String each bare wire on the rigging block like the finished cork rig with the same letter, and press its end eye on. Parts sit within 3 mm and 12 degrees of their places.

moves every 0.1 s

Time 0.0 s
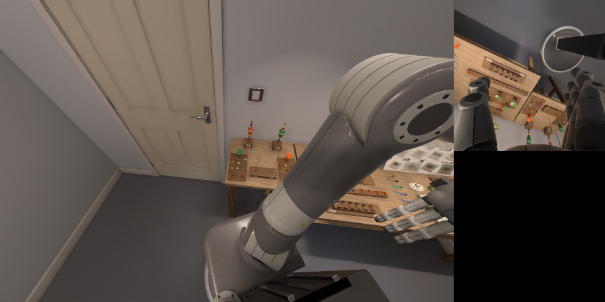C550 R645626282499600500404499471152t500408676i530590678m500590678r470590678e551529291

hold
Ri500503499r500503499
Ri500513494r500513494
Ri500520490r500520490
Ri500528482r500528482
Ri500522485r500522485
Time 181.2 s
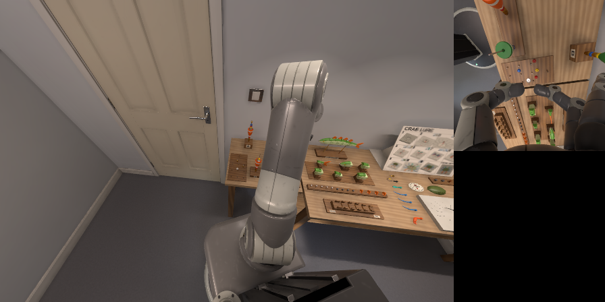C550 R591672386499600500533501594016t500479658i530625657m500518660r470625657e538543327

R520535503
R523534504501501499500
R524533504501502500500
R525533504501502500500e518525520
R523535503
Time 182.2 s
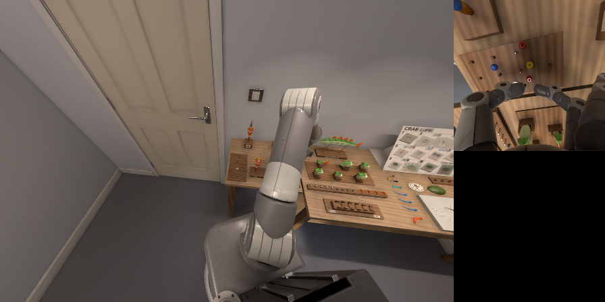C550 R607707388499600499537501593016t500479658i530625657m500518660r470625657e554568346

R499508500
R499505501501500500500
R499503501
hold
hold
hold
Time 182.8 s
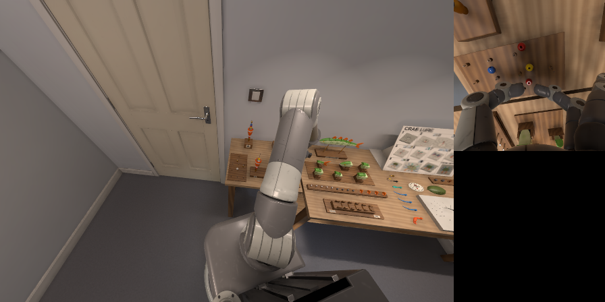C550 R606709389500600500537500593016t500479658i530625657m500518660r470625657e554569346

R500502500
R500505499
R500508499
R500509500
R500509501
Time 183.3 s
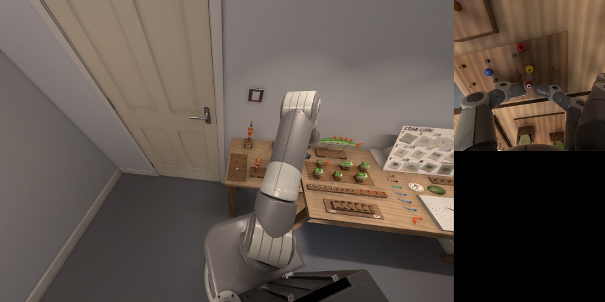C550 R606713389499600500537500593016t500479658i530625657m500518660r470625657e555571347

R500508500
R500505500
R500503500
hold
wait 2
R500500499
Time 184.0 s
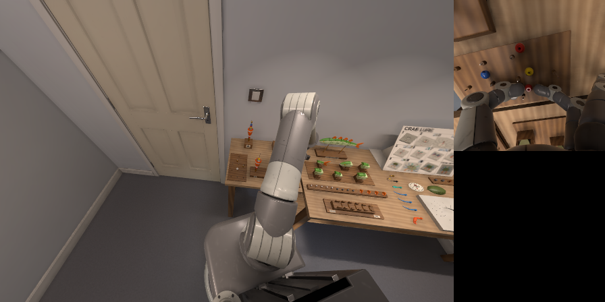C550 R606715389499600500537500593016t500479658i530625657m500518660r470625657e556572348

hold
hold
R500500500t500505500m500496500
Rm500495500
Rt500505500m500495500
Rt500500499m500499500
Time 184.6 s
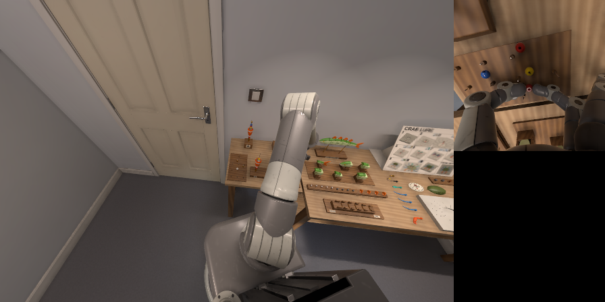C550 R606715389500600500537500593010t500482658i530625657m500516660r470625657e556572348

Rt500500499i500498502m500497498r500497503
Ri500495504r500493506
Rt500502499i500494505m500496498
Ri500495504m500497499
Ri500494505r500495503
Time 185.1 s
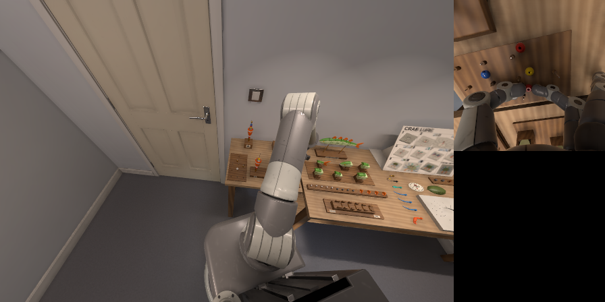C550 R606715389499600500537500593010t500482658i530619662m500514660r470618662e556572348

Ri500494505r500495504
Rr500495504
Ri500499501r500496503
R500498500i500501499r500498501
R501495500i500502498
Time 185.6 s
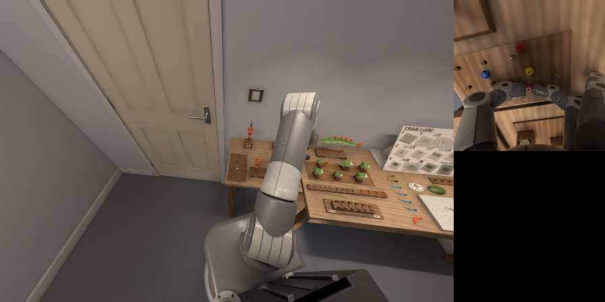C550 R606715388499600500537500593010t500482658i530615665m500515660r470611667e556572348

R500491500r500499500
R500489500
R500486500
R500485500
R500490500
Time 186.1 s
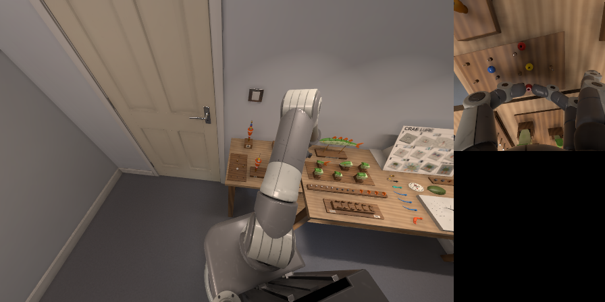C550 R606709389500600500537500593010t500482658i530611668m500515660r470610668e554568346

hold
hold
R499492500
R499483500
R499480500500501500500
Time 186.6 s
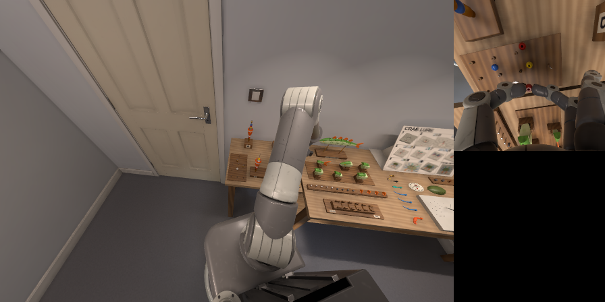C550 R606705389500600500537500593009t500482658i530611668m500515660r470610667e553565344

R499480500500502500500
R498474499499503500500
R496467499499505500500
R490466497500506500500
R484468496500506500500
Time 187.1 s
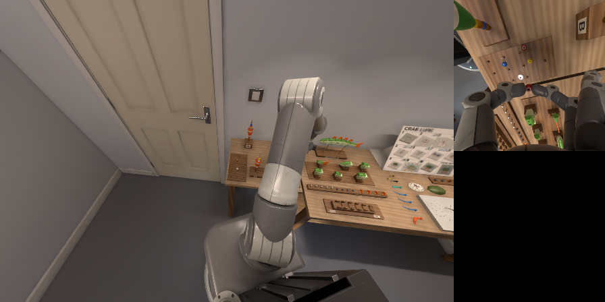C550 R604689388500600500544500590009t500482658i530611668m500515660r470610667e547556339

R481470497500507500500
R480472497499507500500
R480472498499507501500
R479471499499507501500e480485487
R479472498499507500500
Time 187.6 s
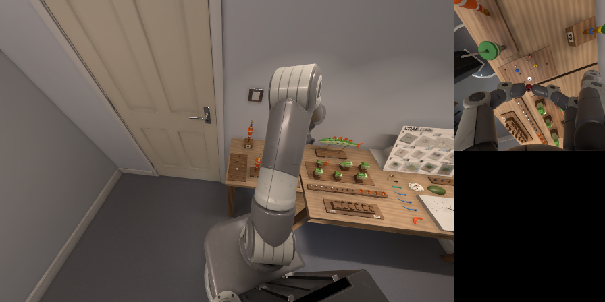C550 R593673387500600500555500583009t500482658i530611668m500515660r470610667e537546330

R478474497499507500500
R475476497500509500500
R470480496500511501500
R467486495499510501500
R466491495499509500500
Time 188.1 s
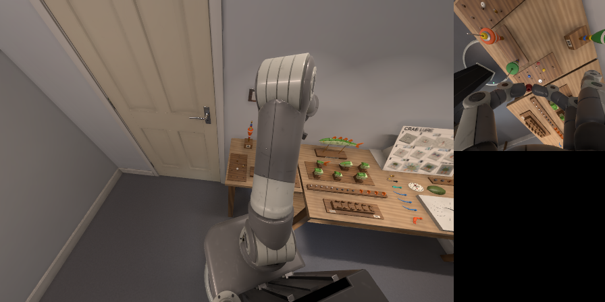C550 R578661385500600501569500572009t500482658i530611668m500515660r470610667e527538320

R465496495499507500500
R464499495499506500500
R464500495500506500500
R464500494500506501500
R465501494499505501500
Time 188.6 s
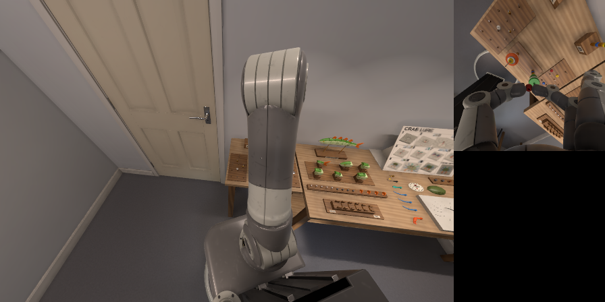C550 R558660382500600501578500563009t500482658i530611668m500515660r470610667e519534311

R467502494499505500500
R472503496500504500500
R480503497500502501500
R491504499
R498506501
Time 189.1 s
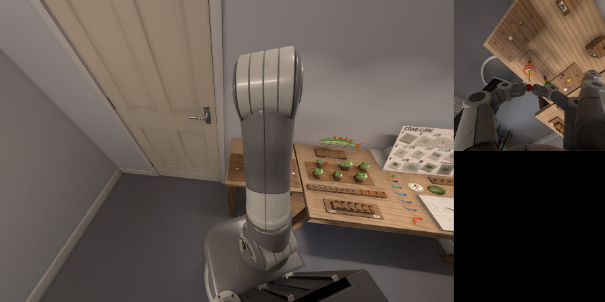C550 R546662380500600500581500558009t500482658i530611668m500515660r470610667e515533308

R500506500
R501504500
R501502500
R500502500
hold
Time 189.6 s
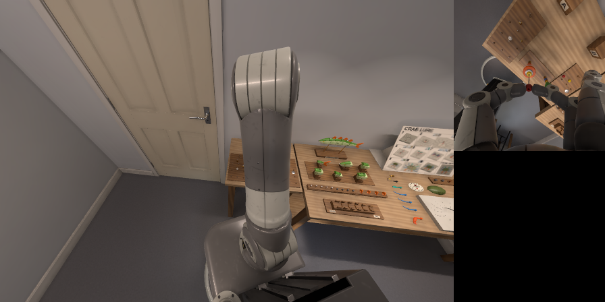C550 R546664380499600500581501558009t500482658i530611668m500515660r470610667e515534310

hold
hold
R500501501
R500502501
R500503500
R500503500
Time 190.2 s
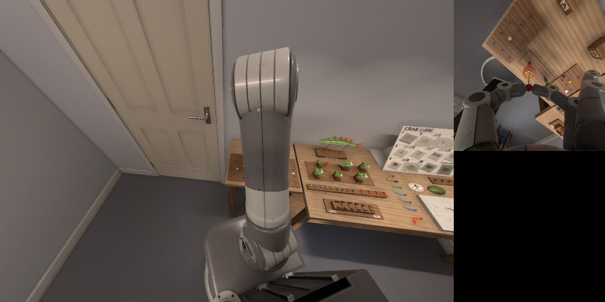C550 R546665380499600500581501558009t500482658i530611668m500515660r470610667e515534310

R500504500
R499505500
R500505500
R500504500
R500504500
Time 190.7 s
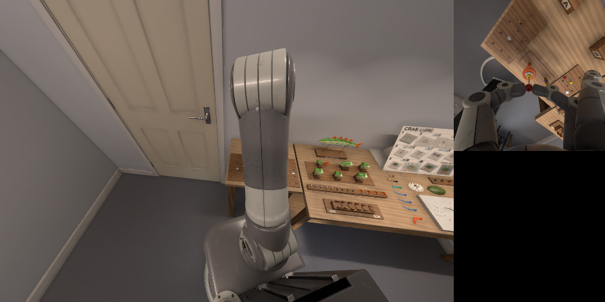C550 R546667380499600500581501558009t500482658i530611668m500515660r470610667e514535312

R500505500
R500505500
R500504500
R500502500
hold
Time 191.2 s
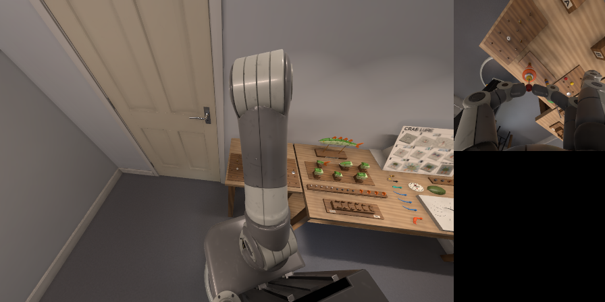C550 R546669380499600500581501558009t500482658i530611668m500515660r470610667e514535313

hold
Ri500503498m500499500
Rt500499500i500501500m500499500
Rt500498500m500502500
Rt500497500m500503500
Rt500496500i500498501m500504500
